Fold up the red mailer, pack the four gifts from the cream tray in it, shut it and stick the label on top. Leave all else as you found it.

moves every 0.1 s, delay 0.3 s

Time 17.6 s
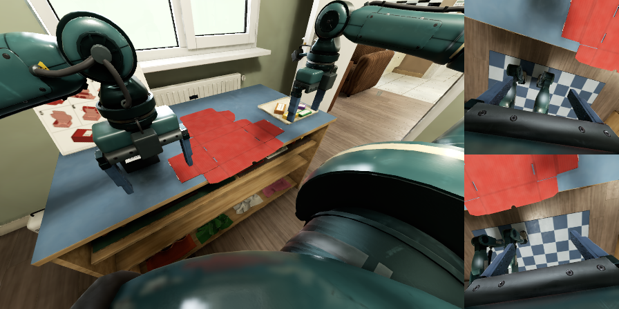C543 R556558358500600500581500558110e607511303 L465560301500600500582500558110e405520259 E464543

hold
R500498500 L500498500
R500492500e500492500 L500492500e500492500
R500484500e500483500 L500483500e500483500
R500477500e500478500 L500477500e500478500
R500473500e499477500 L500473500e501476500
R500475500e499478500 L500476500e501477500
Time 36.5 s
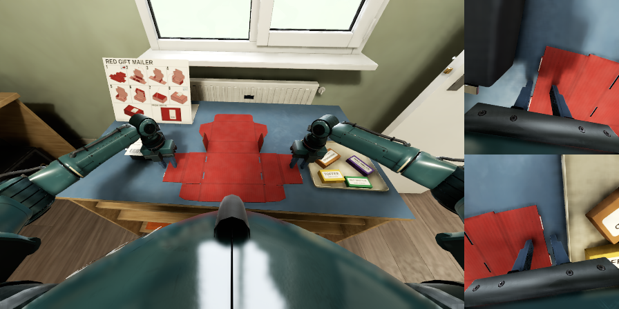C550 R569632344491600501600509498035e614564282 L437630346509600500600491501035e393573282 E500550

R489503497500499500500 L507503502500505500500
R488503497 L508503502
R491501498499499502500 L507502502500502498500
R493495499 L507496501
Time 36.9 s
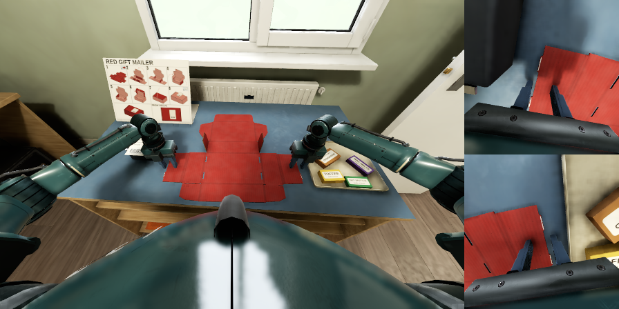C550 R568632343493600501600508498036e614564282 L437631346507600500600493499036e394573282 E500550

R494488500 L507489501
R490479500500500503500 L511479500500500497500
R484474500500500504500 L517474500500500495500
R477473500501499506500 L524473500500501494500
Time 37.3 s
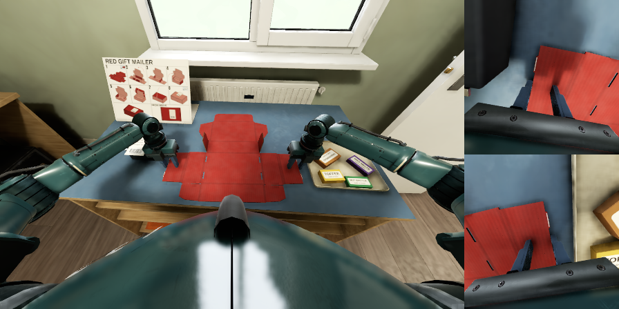C550 R566631342492600500600508499037e613565282 L438629346507600499600493497037e394573282 E500550

R470475500501499507507 L530475499500501493507
R464482500500499508500 L536482499500501492500
R466490499499499507500e492500509 L534491499500502492500
R492502499499499503500 L508503500500502497500e500500501
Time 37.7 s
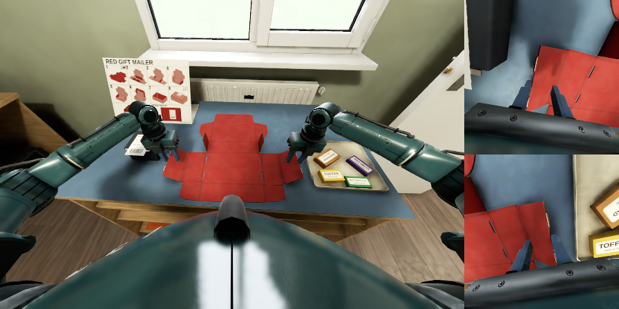C550 R561620343489599501599511498038e614562284 L443618347511599500599489498038e395571285 E500550

R522513499499499498500 L479513501499501502500
R533522499499500496500 L468522501499500504500
R529522497500500496500 L472522498500500503500
R514502485500500497510 L486502485500500502500
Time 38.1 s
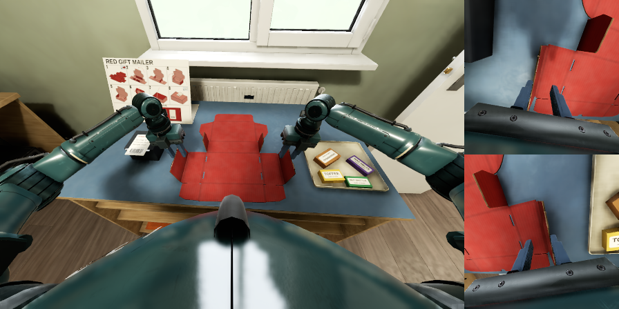C550 R556615343485599500599515499036e612560287 L449614346515599500599485496036e397570288 E500550

R498481471 L501480471
R482482461500500499497 L517482461501500501500
R471496458500500499500 L528496456500500501500
R467504458500500499500 L532504456499500501500
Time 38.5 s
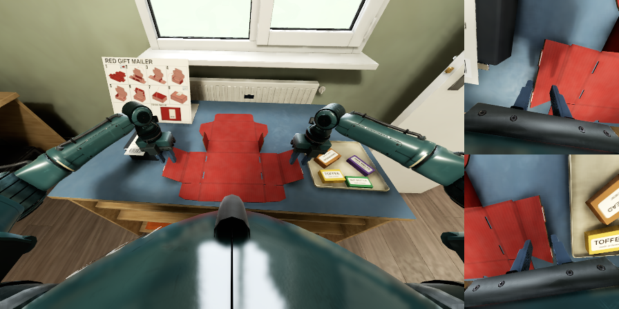C550 R564619338490599500599510499043e616560280 L440617342511599499599489496035e391569282 E500550

R470508461500500499500 L529508460499500501500
R481523476e496510500 L518523475
R494538493e496512498 L506537491
R500535500 L501534499500500500500
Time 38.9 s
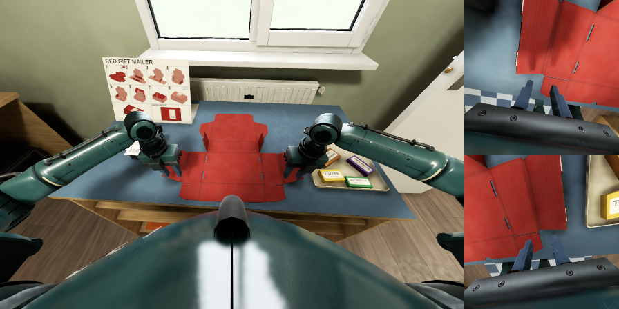C550 R552617320491600500600509499035e619561277 L451615323509600500599491496035e388570277 E500550

R500522500 L500522500
R500513500 L499513500
R500509501 L500509500
L500505500
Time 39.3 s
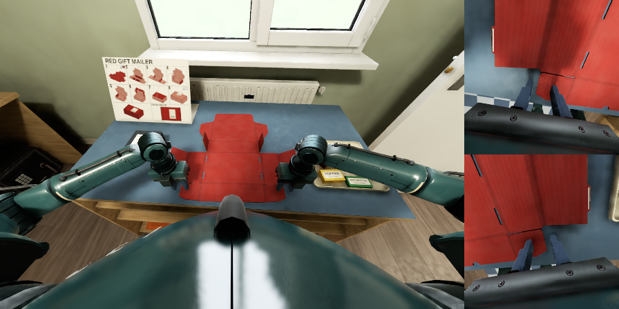C550 R549631316491600500600509499035e617566276 L454629319509600500600491497035e390576274 E500550

hold
hold
R493504500500501501500 L507504501499499500500
R487503500500502501500 L514503501499498500500e508503508
R486502499 L514503501
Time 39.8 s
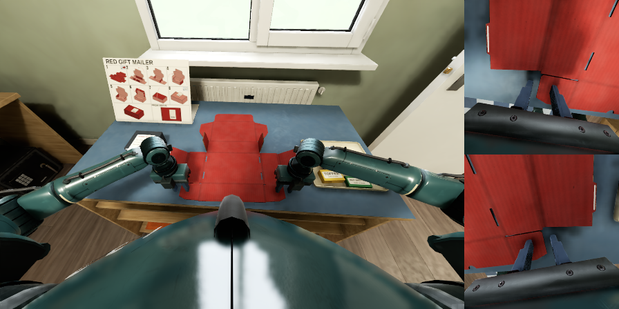C550 R549632316492600500600508499035e616567277 L454630320508600500600492496035e390577274 E500550

R490500499 L510501500
R493494500 L508494501500500497500
R493484502 L508485502
R487474504500500503500 L513475504500501496500
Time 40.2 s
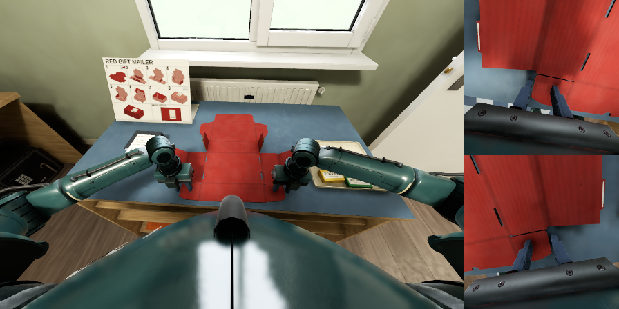C550 R546632316492600500600508498036e614568278 L457630320507600500600493499036e393578276 E500550

R481470506500500505500 L520471506500501495500
R471471505500500508506 L529470505500500493506
R463475503500499510500 L538474502500500490500
R454487502501499512500 L547487500500501488500
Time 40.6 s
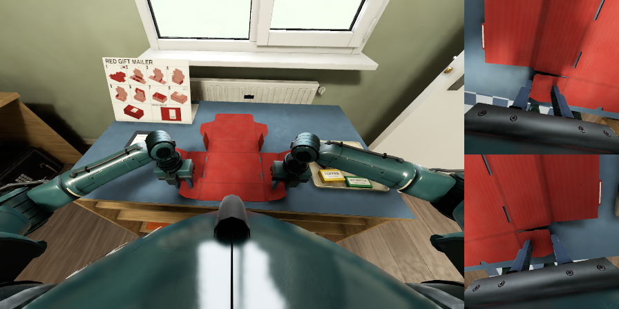C550 R544626317492600500600508497039e614567280 L459625321508600500600492499039e393576278 E500550

R450503502501499513500e481513511 L550503500500501487500
R454523502500499516500e486520501 L547524501500501484500
R464539502499500517500e493526490 L537540501499500482500
R479544502500500514500 L521544501499500486500
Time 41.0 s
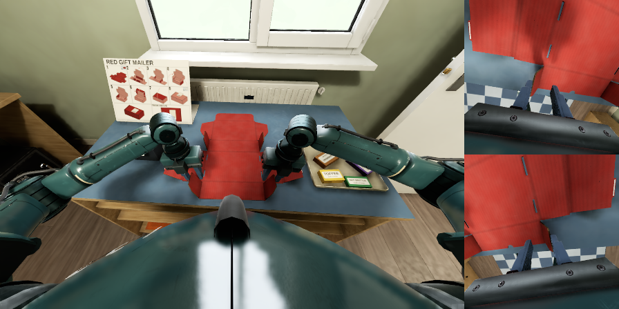C550 R531614319483599501598517497036e608566287 L472612322517599500599483499036e400576286 E500550

R487524500501500509500 L512524500501500491500
R504496499501500498500 L497497500501500501500
R519470500500500488500 L483471501500500511500
R534459500500500482500 L468461501501500517500
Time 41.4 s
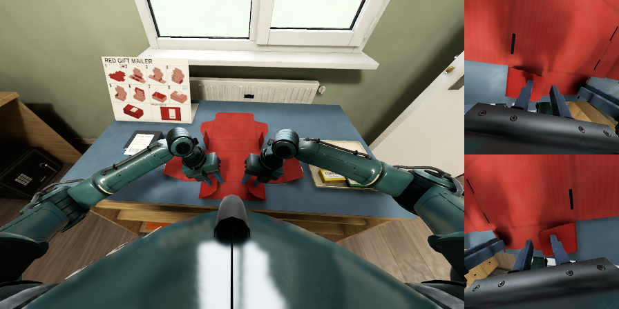C550 R515624318462592500592538497035e603575285 L488623321538593498592462499035e405585281 E500550

R542463499500499480500 L460464502501501519540
R532473497501491485500 L465473511501509516540
R515483496502483492500 L477483522501518511540
R501492496503476496500 L490492532501526506540
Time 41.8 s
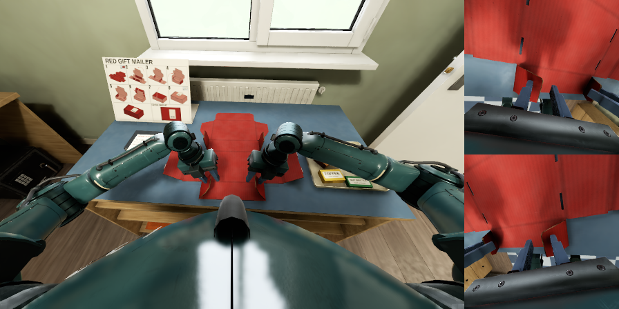C550 R522616318474597501597526498035e605569288 L481615321527596500596473498035e404580285 E500550

R493496495503471499500 L498497538502531503540
R489498495503469500500 L501499541502534502540
R488498495504470500500e492495508 L501500541502534502534
R482500495504468499500e487495512 L502500541502534502500
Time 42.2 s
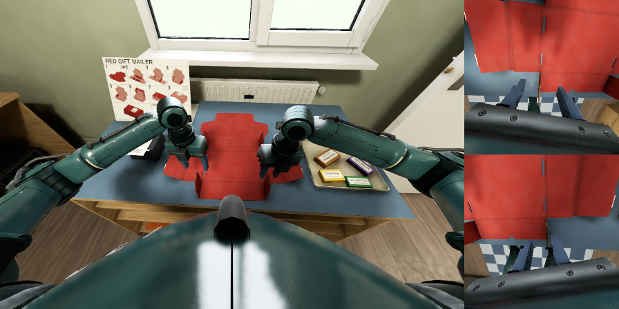C550 R530608317489599501597511521035e606563290 L471607330510600498596490474067e404571292 E500550

R474501494504465497500 L502500542503534502500
R459504494505462494500 L502500542503534501500
R446506494506457492500 L501500542503534501500
R440507494507456492500 L501500542503534502500
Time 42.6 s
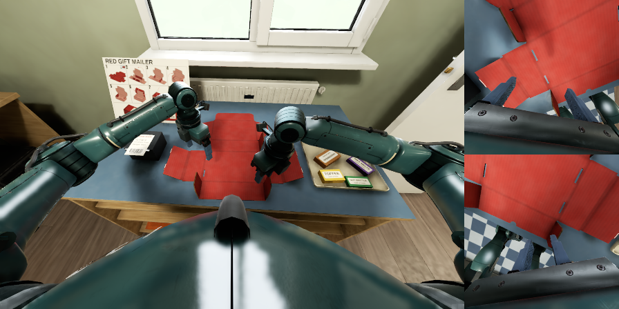C550 R523607315489599501572507569035e599561296 L472607350504600497567495426107e416563303 E500550

R440509494507460492500 L502503539503532502500
R444516494504476495500 L502519525502520501500
R450525495501492499500 L501536511
R463537496 L500545504
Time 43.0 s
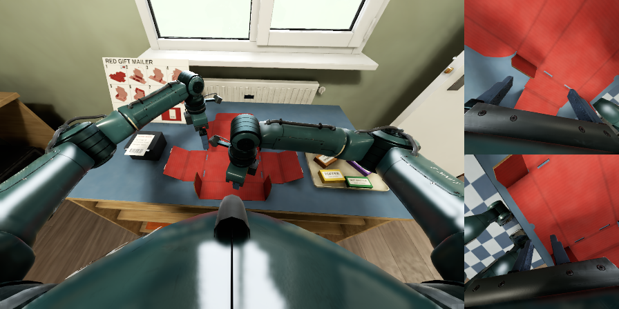C550 R500610312499600506517494598035e572560308 L472607368501600499522499402110e429556309 E500550

R478542497 L500542502
R490535499 L500531501
R497523500 L501518500
R500514500 L501507500
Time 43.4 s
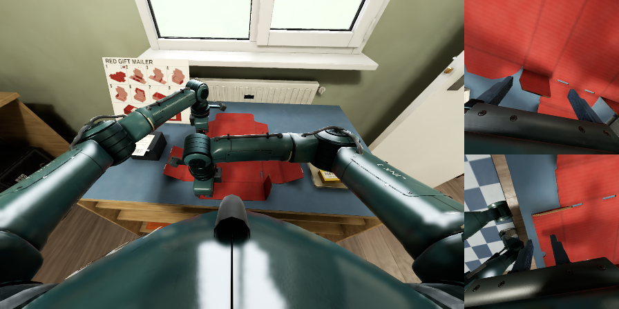C550 R481623310501600508502492600035e555567306 L472622373500600500510500401110e435562308 E500550

R501508500 L500502500
R501504500
hold
hold
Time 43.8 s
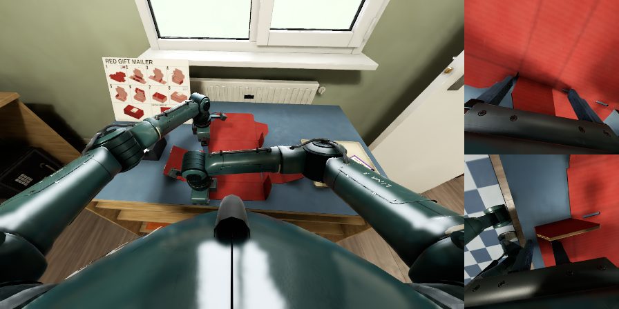C550 R479632310500600508503492600035e554570305 L473629373500600500510500401110e437564308 E500550

R502503507 L502501493500501500500e492500500
R503503513500499500500 L503502488500502500500
R503502514 L502502490500502500500
R502501509
